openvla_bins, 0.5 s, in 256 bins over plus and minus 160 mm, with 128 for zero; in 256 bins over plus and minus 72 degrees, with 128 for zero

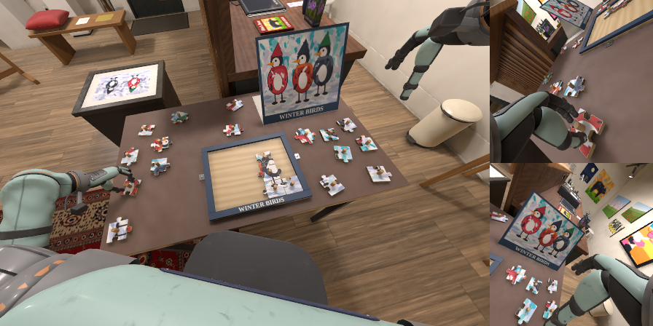R 310 -170 329, 4 49 87, 18 -86 48, 81, tips 13 -10 103, 18 89 104, 3 90 105. L -401 73 550, 5 50 87, -42 79 -44, 26, tips 13 -20 105, 21 -59 105, 6 -59 105. Camera 528, -4 -50 -87

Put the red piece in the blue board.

128 128 128 128 128 128 255 128 128 128 128 128 128 128 128 128 128 131 134 128 128 128 59 128 124 128 127 130 128 128 131 128
